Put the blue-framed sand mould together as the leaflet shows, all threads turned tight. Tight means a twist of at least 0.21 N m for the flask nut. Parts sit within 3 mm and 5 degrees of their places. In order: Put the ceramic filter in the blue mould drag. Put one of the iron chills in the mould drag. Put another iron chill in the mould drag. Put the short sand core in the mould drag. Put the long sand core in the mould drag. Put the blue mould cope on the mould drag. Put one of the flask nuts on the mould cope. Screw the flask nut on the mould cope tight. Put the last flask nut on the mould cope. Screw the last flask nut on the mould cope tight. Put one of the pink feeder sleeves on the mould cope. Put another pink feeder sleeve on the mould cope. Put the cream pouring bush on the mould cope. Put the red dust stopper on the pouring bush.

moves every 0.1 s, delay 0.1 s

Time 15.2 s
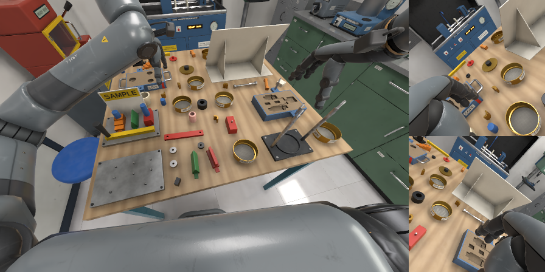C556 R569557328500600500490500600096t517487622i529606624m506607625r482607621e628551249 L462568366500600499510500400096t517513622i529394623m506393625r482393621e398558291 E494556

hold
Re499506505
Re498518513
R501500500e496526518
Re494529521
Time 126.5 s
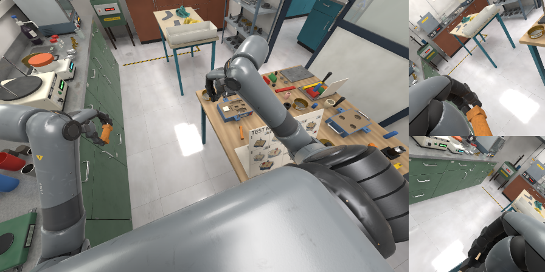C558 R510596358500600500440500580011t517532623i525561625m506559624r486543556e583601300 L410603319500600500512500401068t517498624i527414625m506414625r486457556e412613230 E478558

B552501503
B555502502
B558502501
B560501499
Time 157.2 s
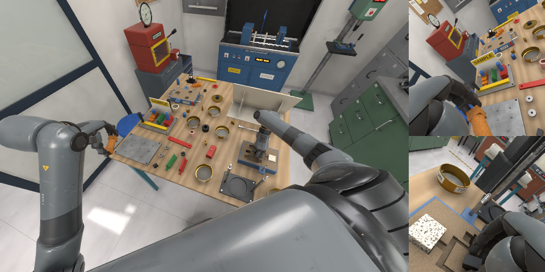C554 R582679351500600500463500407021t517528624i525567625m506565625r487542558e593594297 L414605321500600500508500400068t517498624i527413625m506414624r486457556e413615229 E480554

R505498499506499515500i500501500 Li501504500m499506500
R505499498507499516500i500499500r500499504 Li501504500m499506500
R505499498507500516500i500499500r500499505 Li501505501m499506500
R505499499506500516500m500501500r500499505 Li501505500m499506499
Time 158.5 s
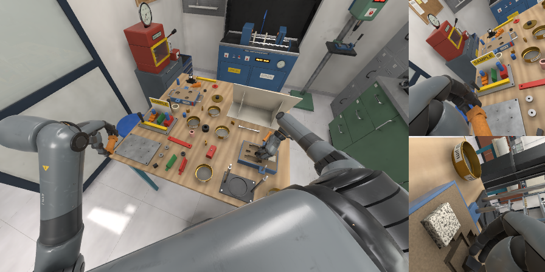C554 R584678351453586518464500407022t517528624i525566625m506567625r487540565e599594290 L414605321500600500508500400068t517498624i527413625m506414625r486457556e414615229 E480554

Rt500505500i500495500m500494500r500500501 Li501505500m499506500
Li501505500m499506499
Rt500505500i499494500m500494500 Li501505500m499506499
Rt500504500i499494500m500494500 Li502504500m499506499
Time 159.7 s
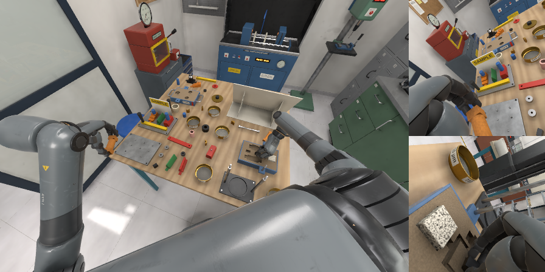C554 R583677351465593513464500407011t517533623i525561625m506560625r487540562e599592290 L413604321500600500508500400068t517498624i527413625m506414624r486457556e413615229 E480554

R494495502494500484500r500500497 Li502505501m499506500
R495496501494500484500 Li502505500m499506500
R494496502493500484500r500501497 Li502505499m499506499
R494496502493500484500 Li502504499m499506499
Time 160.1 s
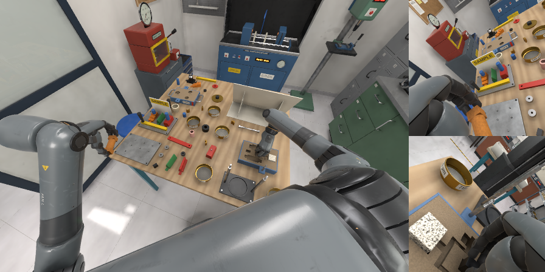C554 R582676351488599504464500407011t517532623i525561625m506560625r487540559e598591294 L414604321500600500508500400068t517498624i527414625m506414625r486457556e413615229 E480554

R497494502495500487500 Li502504500m499506499
R504489503t501510498r500501499 Li502504500m499506499
R509488502t501512497i500494498m500494497 Li502505501m499506500
R512490502t501513496r500501499 Li502505500m499506499
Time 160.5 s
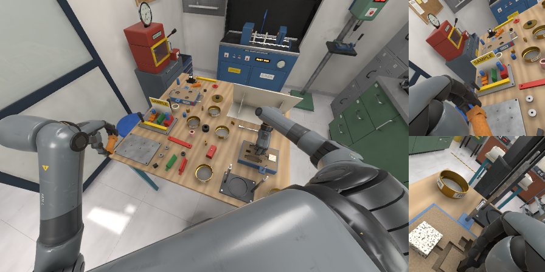C554 R584672352500600500464500407011t517532623i525561624m506560625r487542557e597590296 L414604321500600500508500400068t517498624i527413625m506414625r486457556e414615229 E480554

R509495501i499493498r500501499 Li502505500m499506499
R504498501 Li502505500m499506499
Rm500493497 Li502504500m499506499
Li502504500m499506499
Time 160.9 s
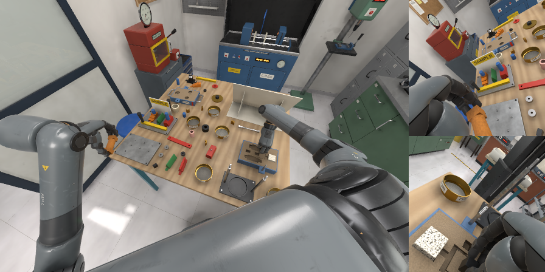C554 R586670353500600500464500407011t517533623i525561625m506560625r486543556e597589297 L413604321500600500508500400068t517498624i527414625m506414625r486457556e413615229 E480554

Li502504500m499506499
R499501500 Li502505501m499506500
R496503499500499500500 Li502505501m499506500
R494504499500498500500 Li502505500m499506499
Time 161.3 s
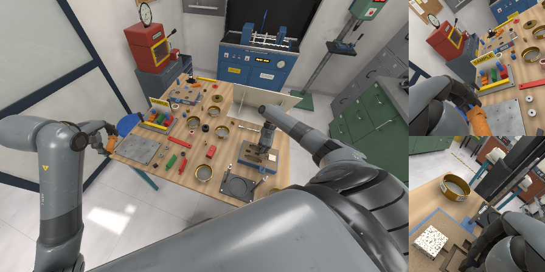C554 R585671353500600500465500406011t517533623i525561625m506560625r486543556e597589297 L413604321500600500508500400068t517498624i527413625m506414625r486457556e413615229 E480554

R493505500500497500500 Li502505499m499506499
R493505499 Li502504500m499506500
R495506498 Li502504500m499506499
R497506497 Li502504500m499506499
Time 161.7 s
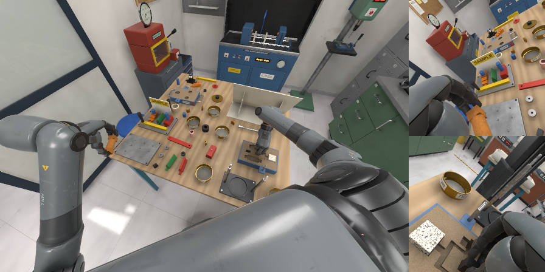C554 R583674352500600500467500406011t517533623i525561625m506560625r486543556e596591297 L414604321500600500508500400068t517498624i527413625m506413625r486457556e414615229 E480554

R498505497 Li502505500m499506499
R498504498 Li502505500m499506499
R497504499 Li502505500m499506499
R498503499 Li502504500m499506499
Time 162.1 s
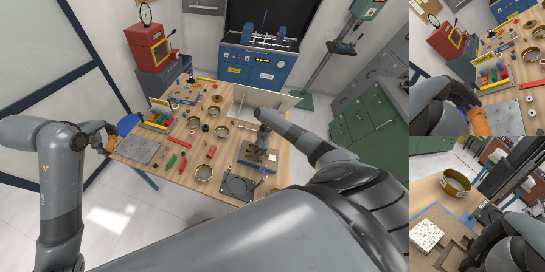C554 R582675352500600500467500406011t517533623i525561625m506560625r486543556e595592297 L413604321500600500508500400068t517498624i527413625m506414625r486457556e413615229 E480554

R500503499 Li502504501m499506500
R501504500 Li502504501m499506500
Li502505500m499506499
Li502505499m499506499
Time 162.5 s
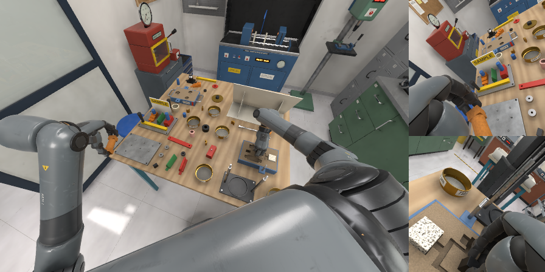C553 R581676352500600500467500406011t516533623i525560624m506560625r486543556e595592298 L414604321500600500508500400068t517498624i527413625m506413625r486457556e414615230 E480554

R501502499 Li502505500m499506500
Li502504500m499506499
Li502504500m499506499
R501501500500500501500 Li502505500m499506499
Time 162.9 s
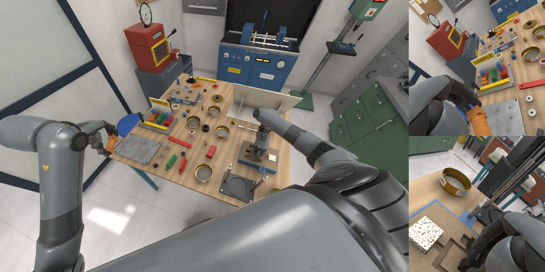C553 R581676352500600500467500406011t516532623i525560624m506560625r486543556e595592297 L414604321500600500508500400068t517498624i527413625m506414625r486457556e413615229 E480554

R501499500501500503500 Li502505500m499506499
R501499500502500504500 Li502505500m499506499
R502498500502500505500 Li502505500m499506499
R501498499502500505500 Li502504501m499506500
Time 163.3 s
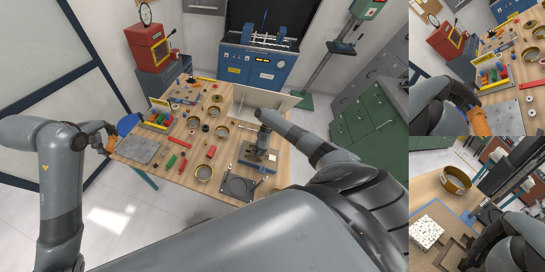C554 R581676352496600502467501406011t516532623i525560625m506560625r486543556e595592296 L413604321500600500508500400068t517498624i527413625m506414625r486457556e413615229 E480554

R501500499 Li502504501m499506500
R501501499501500502500 Li502505500m499506499
R501501500501500503500 Li502505499m499506499
R501502500501500503500 Li502505500m499506500
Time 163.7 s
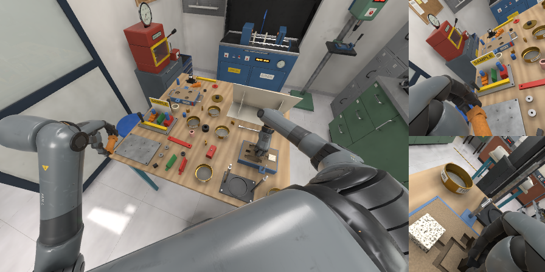C554 R582676351490599504467501406011t516532623i525560625m506560625r486543556e597592295 L414604321500600500508500400068t517498624i527414625m506414625r486457556e413615229 E480554

R501503500501500502500 Li502504500m499506499
Rt503513496m500494498 Li502504500m499506499
Li502505500m499506499
Li502505500m499506499
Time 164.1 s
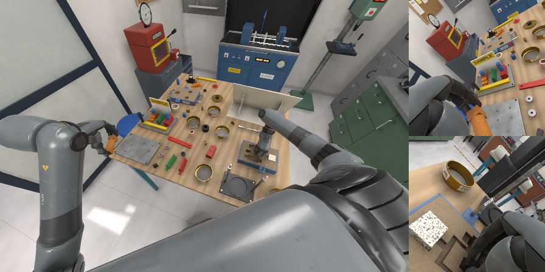C554 R582677352488599505467501406011t517532623i525560625m506560625r486543556e597592295 L413604321500600500508500400068t517498624i527413625m506414625r486457556e413615229 E480554

Li502505500m499506499
Li502505500m499506499
R500501500499500499500 Li502504501m499506500
R499502500498500496500 Li502504501m499506500
R498503500498500495500 Li502505500m499506499
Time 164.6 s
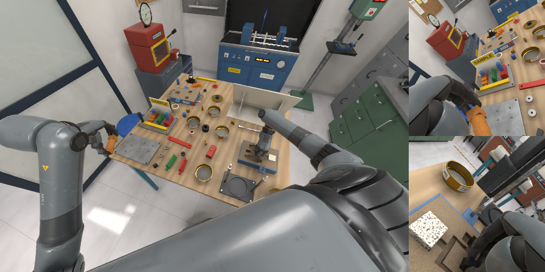C554 R582677351490599504467500406011t517532623i525561625m506560625r486543556e596592296 L413604321500600500508500400068t517498624i527413625m506413625r486457556e413615229 E480554

R499503500 Li502505500m499506499
R500502500500500499500t500507498i500497499m500497499 Li502505500m499506500
Rt499500500i500499500m500499500 Li502504500m499506500
Rt500499500i500501500m500501500 Li502505500m499506499
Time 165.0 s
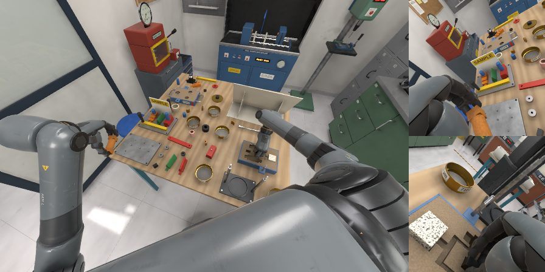C554 R582678351493600502467500405011t517532623i525561625m506560625r486543556e595593296 L414604321500600500508500400068t517498624i527413625m506414625r486457556e414614229 E480554

Rt500498500i500502500m500502500 Li502505500m499506499
Rt501498500i500502500m500503500 Li502505500m499506499
Rt500498500i500503500m500503500 Li502504500m499506499
Rt500498500i500503500m500504500r500499502 Li502504500m499506499
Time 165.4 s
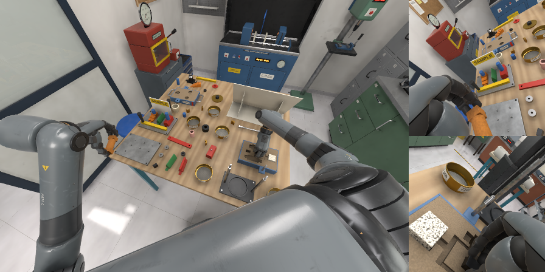C554 R582678352493600503467500405017t517529623i525564625m506563625r486543556e595593296 L414604321500600500508500400068t517498624i527413625m506414625r486457556e413615229 E480554

Rt500499500r500499505 Li502504500m499506499
Rr500497506 Li502505500m499506499
Rr500498506 Li502505500m499506499
Rm500500499r500499505 Li502505500m499506499
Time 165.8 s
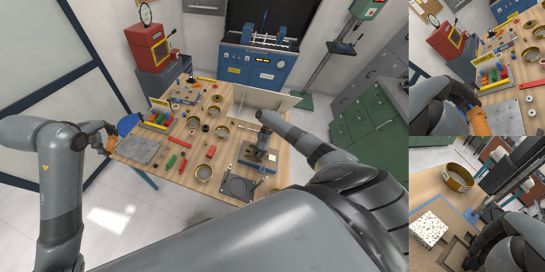C554 R582678352493600503467500405021t517528623i525566625m506566625r487540562e595593296 L413604321500600500508500400068t517498624i527413625m506414625r486457556e413615229 E480554

Rr500500504 Li502504500m499506499
Li502504500m499506499
Li502504500m499506500
Li502505500m499506500
